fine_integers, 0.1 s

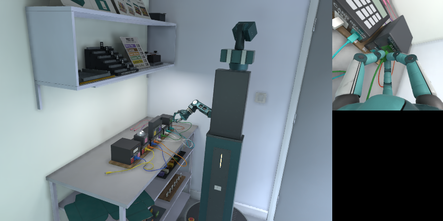R 225 506 964, 5 84 -55, 90 20 38, 8, tips 0 -16 152, 5 3 147, -14 8 152. Base. Camera -1651 -214 1671, 88 37 -30, 40 -91 4
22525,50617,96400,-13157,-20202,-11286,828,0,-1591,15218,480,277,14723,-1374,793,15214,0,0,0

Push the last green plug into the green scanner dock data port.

22475,50827,96312,-13018,-20244,-11299,36,0,-704,14823,445,277,14705,-307,170,14691,1,0,0
